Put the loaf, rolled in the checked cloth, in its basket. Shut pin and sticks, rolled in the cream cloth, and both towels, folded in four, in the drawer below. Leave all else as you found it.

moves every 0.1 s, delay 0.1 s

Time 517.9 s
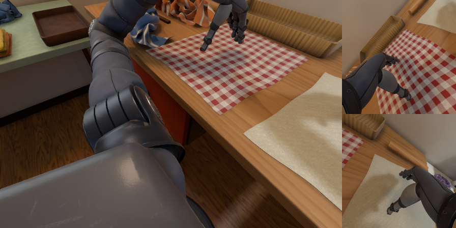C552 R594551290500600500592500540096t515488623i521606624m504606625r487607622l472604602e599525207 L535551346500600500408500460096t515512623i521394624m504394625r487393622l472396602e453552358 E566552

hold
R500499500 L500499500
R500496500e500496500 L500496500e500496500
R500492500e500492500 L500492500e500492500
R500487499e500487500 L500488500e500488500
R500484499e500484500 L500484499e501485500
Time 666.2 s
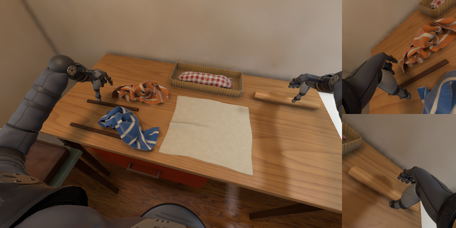C552 R644623372503599516525484596069t515505625i521589626m504589625r488590622l473591608e615586265 L425620371500600500477500403066t515509624i515398624m506457575r490460567l479461560e387600280 E515552

L500504499t500493502i500508502m500500499r500500499
L500505499t500495500i500505500m500499500
L501506499t500497500i500504500m500499500
L501507499t500494499i500503499m500500501
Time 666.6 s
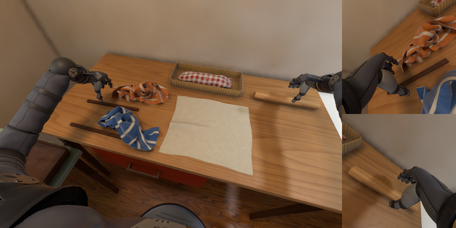C552 R644623372503599516525484596069t515505625i521589626m504589625r488590622l473591608e615586265 L425622371500600500478500402055t515501625i515406626m506456574r490460566l479461559e388600279 E515552

L500508499t500495498i500505498
L500508499i500505495
L500509499t500495494i500506492
L500509499500499500500t500492489i500509486
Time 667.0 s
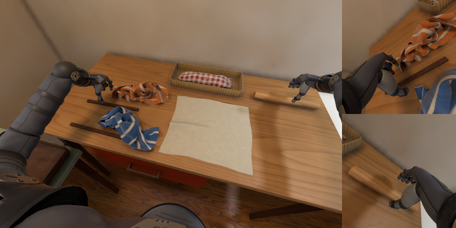C552 R644623372503599516525484596069t515505625i521589626m504589625r488590622l473591608e615586265 L425625371500600500478500402046t515496623i515413622m506456575r490460566l479461559e388601278 E515552

L500510499t500490485i499504492m500500499
L500510499t501492489i501506492
L500512499t500495494
L499513499t501492498i502508497
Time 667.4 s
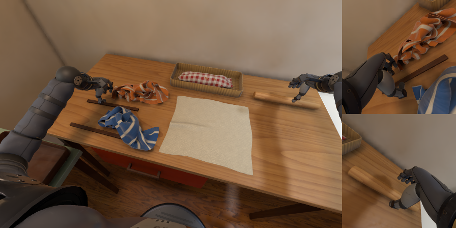C552 R644623372503599516525484596069t515505625i521589626m504589625r488590622l473591608e615586265 L425630370500600500479500402030t516484608i516422609m506456574r490460566l479461559e388603277 E515552

L499513499t500495499i500503499
L500513499t500496499i500505499
L500511499i500505500
L500507499
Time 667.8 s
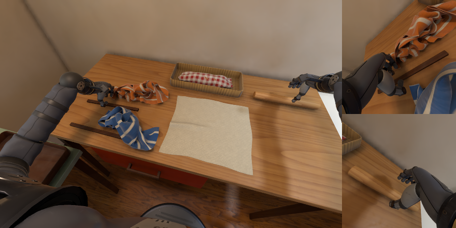C552 R644623372503599516525484596069t515505625i521589626m504589625r488590622l473591608e615586265 L425635370500600500479500402021t516478606i517428607m506456574r490460566l479461559e389605275 E515552

L500503500t500499500
L500501500t501498500
Li500503499
Lt501498500i500501500
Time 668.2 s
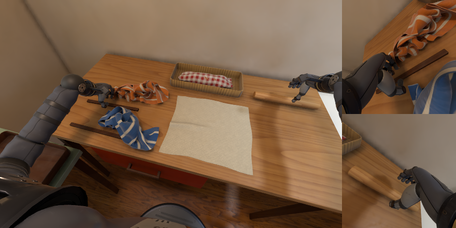C552 R644623372503599516525484596069t515505625i521589626m504589625r488590622l473591608e615586265 L425637370500600500479500402017t517476606i517432608m506456574r490460566l479461559e389605274 E515552

L500500500i500503499
L500502500t500499500i500499500
L500505500
L500508500
R500500500 L500511500
